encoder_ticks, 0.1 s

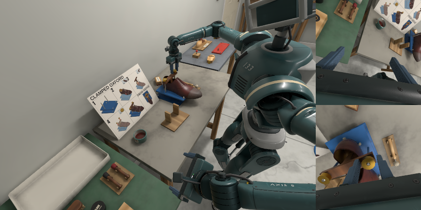R joints 91 62 -96 94 -90 85 64, 476 -354 1012, 0 0 -100, -53 -85 0, 40. L joints 55 121 -74 122 -35 38 -38, 332 412 1077, 55 -48 -68, -29 -88 38, 110. Torso joints 468. Base. Camera 296 684 1634, 23 -71 -66, -97 -23 -9
3087,2757,957,3119,1029,3019,2777,40,2669,3422,1202,3440,1644,2477,1621,110,468,0,0,2048

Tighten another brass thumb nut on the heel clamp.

3096,2756,944,3119,1032,3015,2438,40,2669,3422,1202,3440,1644,2476,1620,110,468,0,0,2048
